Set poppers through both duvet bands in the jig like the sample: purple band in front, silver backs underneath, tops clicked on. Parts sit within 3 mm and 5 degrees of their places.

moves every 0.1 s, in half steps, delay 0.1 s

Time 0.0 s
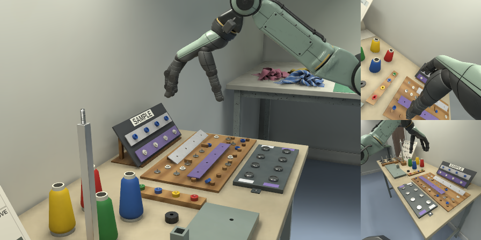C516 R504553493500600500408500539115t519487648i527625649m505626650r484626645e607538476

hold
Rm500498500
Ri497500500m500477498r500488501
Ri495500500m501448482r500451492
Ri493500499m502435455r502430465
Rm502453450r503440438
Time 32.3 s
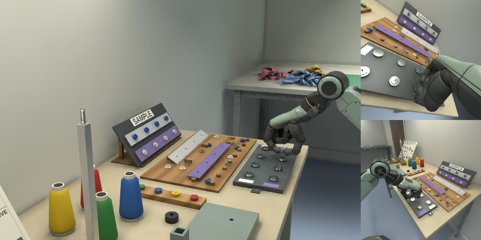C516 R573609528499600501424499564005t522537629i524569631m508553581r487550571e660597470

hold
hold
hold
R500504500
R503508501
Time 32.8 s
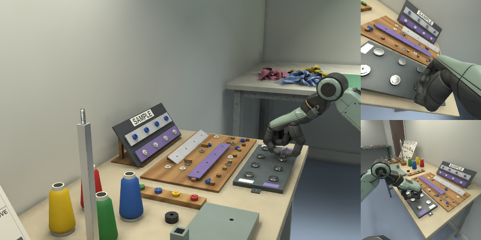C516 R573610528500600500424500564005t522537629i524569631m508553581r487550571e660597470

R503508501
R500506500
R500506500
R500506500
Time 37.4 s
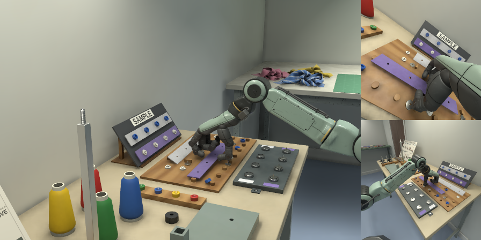C516 R519614531496600495409498541025t522526628i522587630m508553590r487548580e622587489

Ri500495500
Rt500502500i500496500
Ri500496500
Rt500499500i500499500m500500499
Rt501501499i501497499m500500497r500500497
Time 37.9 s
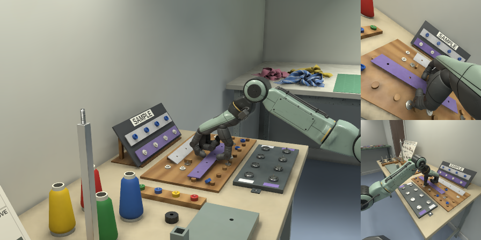C516 R519614531496600495409498541018t522530629i523581631m508553590r487548580e622587489

Rt501504498i501496498m500499496r500500496
Rm500500496
Rt500506498i501493498m500500496r500500497
Rm500500496r500500497
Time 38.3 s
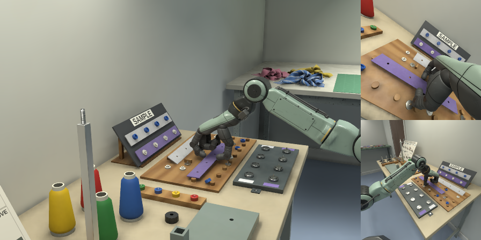C516 R519614531496600495409498541018t523530628i523582630m508552585r487548576e622587489

Rm500500496r500500497
R500498500m500500496r500501497
R500488500m500500496r500501497
R502474499
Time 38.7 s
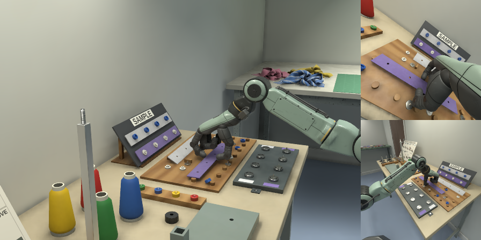C516 R519613531496600495409499541018t523530629i523581631m508553580r487549572e622587489

R510460497m500501497r500501497
R522454495
R551464489
R578480484m500501499r500502498
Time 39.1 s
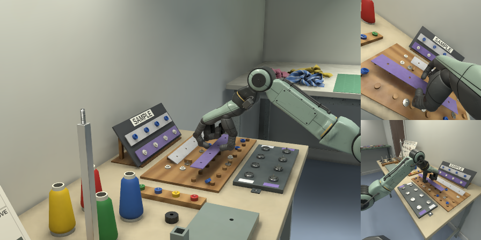C516 R522605530496600495409498541018t523530629i523581631m508553577r487550569e622587489

R594494480
R601500477
R602502476
R602502478
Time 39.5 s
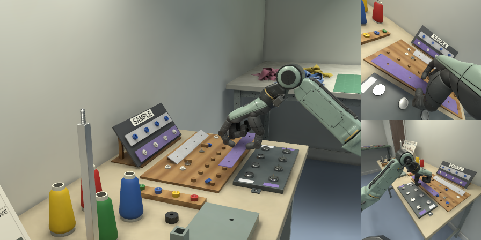C516 R543603526495600496409497541019t523530629i523581631m508554576r487552567e635592484

R597502478499498498500
R589504480
R575510483
R557516488
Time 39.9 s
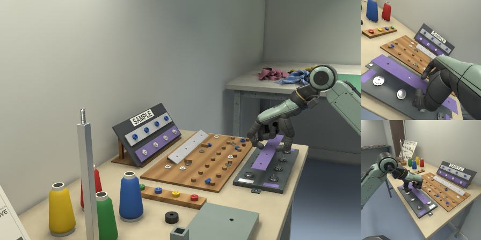C516 R563603521495600496408497540019t523530629i523581631m508554576r487552567e651596476

R535520493
R516522496
R506514499
hold
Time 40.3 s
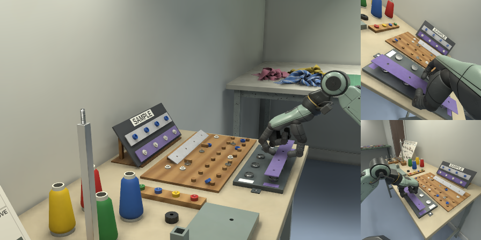C516 R570608519496600495408498540019t523530629i523581631m508554576r487552567e659597470

R500500500
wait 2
R500504500
R500506500498500501500
R500508500
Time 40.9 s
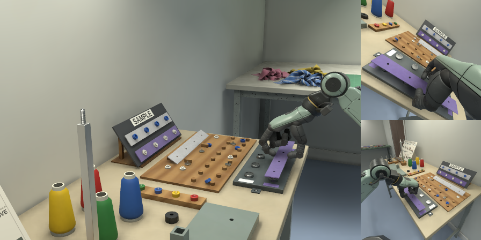C516 R570608520496600495408498540019t523530629i523581631m508554576r487552567e660597470

R500512500
R500512500
R500512500
R500510500
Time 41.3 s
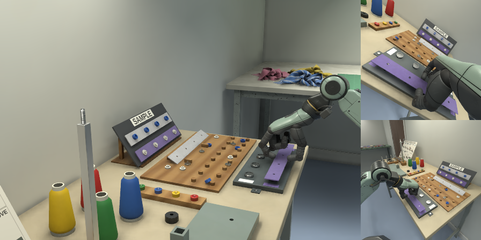C516 R570611520496600494408498540019t523530629i523581631m508554576r487552567e661597469

R500506500
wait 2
R500502500t500503499i501495498
Rt500501500i500499500
Rt500499500i500501500
hold
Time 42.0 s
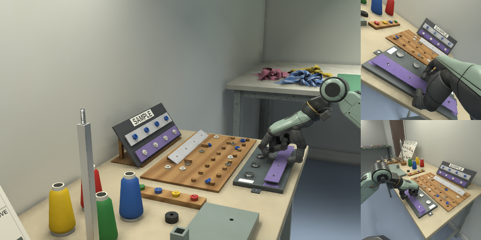C516 R570612520496600494408498540019t523530629i523581631m508554576r487552567e661597469

R500498500t500498500i500502500
R500490500t500497500i500503500m500499503r500499502
R496480500i499503500m500498508r500497507
R487472500500498500500t499499500m500498509r500497508
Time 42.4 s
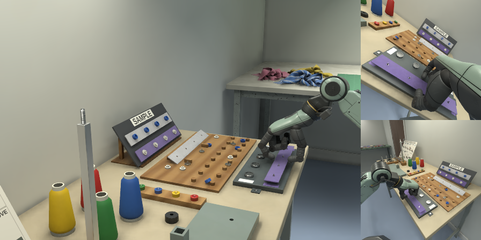C516 R570610520496600494408498540022t523527629i523584631m508554578r487551568e661597469

R465472502500494500500m500499508r500498508
R441480504500490500500m500500506r500499506
R420490506502486499500
R406496506504482498500r500500502
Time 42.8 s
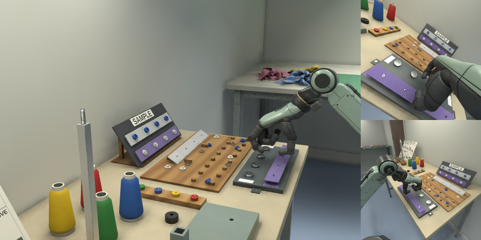C516 R558605520496600495406498533023t522527629i522585631m508552588r487548578e649596477

R400498507502480499500r500500501
R397500506503478501500
R397500506503476501500
R395498507504476500500m500500501
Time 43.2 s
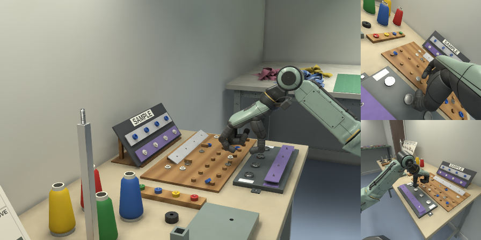C516 R538605522499600496402499519023t522527629i522585631m508552589r487548579e636592484

R395498507504476500500
R397500506503476501500
R400500507504478503500
R409500507504482503500
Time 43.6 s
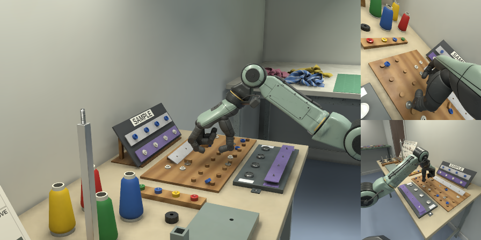C516 R516605523501600498400501501023t522527629i522585631m508552590r487548579e617584492

R426510505501486502500
R444520505501490502500
R468526503502492504500
R487524500
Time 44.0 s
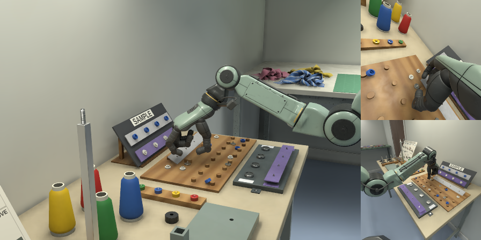C516 R500608524501600499400501490023t522527629i522585631m508552590r487548579e604575496

R498516501501498502500
hold
hold
hold
hold
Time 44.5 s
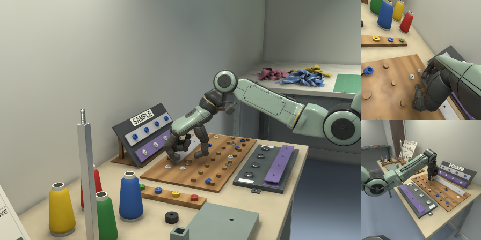C516 R500611524500600500401500489023t522527629i522585631m508552590r487548579e604575497

R502510499t500504500i500496500
R504520498t501505500i501494500
R502522499
R500516500t500503500i501494500
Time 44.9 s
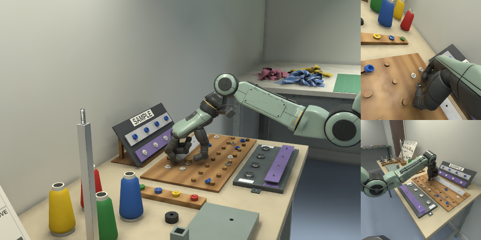C516 R500614524500600500401500489017t522531629i523581631m508552590r487548579e605575496

R500510500i501494500
Ri501494500
R500502500t500502500i501494500
Rt500504500i500494500
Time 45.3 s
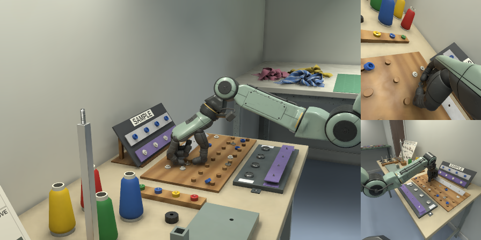C516 R500615524500600500401500489011t522533629i524574631m508552590r487548579e605576496

Rt500505500i500494500
Rt500504500i501494500
Rt500504500i501494500
Rt500501498i500498498m500500499
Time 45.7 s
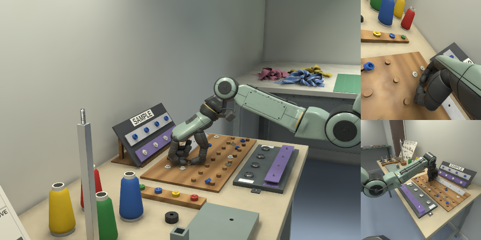C516 R500615524500600500401500489005t522536630i525568632m508552590r487548579e605576496

R500500500t500502498i500497497m500500496r500500497
R500490500t500503497r500500496
R502476499t500505498i501495498m500500496
R509462495m500500496r500500497
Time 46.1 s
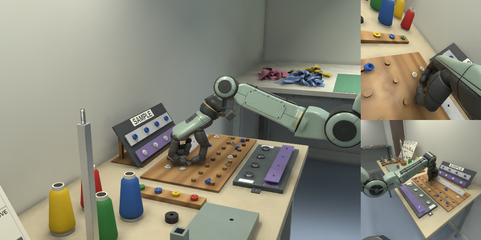C516 R500614524500600500401500489005t522537629i524569631m508552586r487548576e605576496

R518454491m500500496r500500497
R540464477
R562478463m500501497r500501498
R577492453
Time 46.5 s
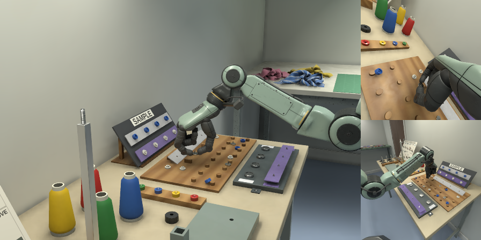C516 R507606521500600500401500489005t522537629i524569632m508552582r487548573e607578495

R584498449
R586502448499500498500r500501499
R584502449
R579502452
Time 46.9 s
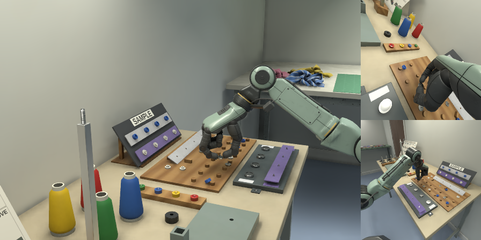C516 R525605510499600501401499489005t522537629i524568632m508553580r487550572e622587487

R574504457
R560512464
R544518472
R527522483
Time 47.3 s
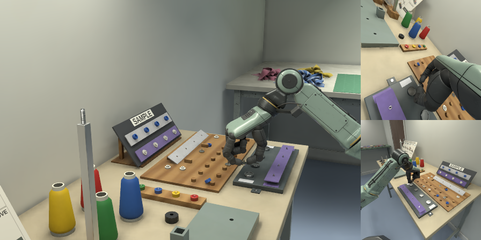C516 R540606501499600501401499489005t522537629i524568632m508553580r487550571e636593480

R512522494
R504514498
hold
hold
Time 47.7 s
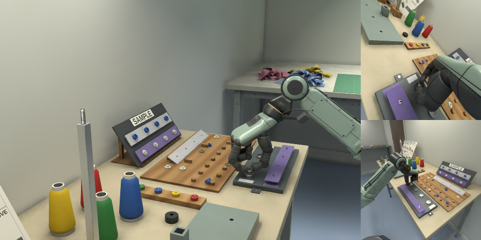C516 R542610500500600500401500489005t522537629i524568632m508553580r487550571e641594478

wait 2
R500504500
R498508501
R498510501
R500508500
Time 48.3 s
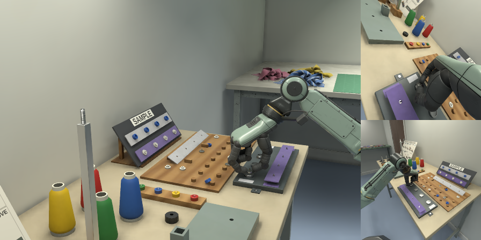C516 R542611500500600500401500489005t522537629i524568632m508553580r487550571e641594478

R502506499
R500506500
R500504500
hold
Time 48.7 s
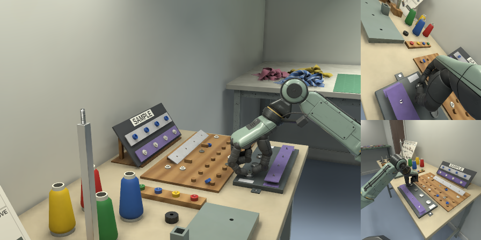C516 R542612500500600500401500489005t522536630i525568631m508553580r487550571e641594478

hold
Rt500502499i500497499
R500504500t500501500i500500501
Rt500499500i500501500
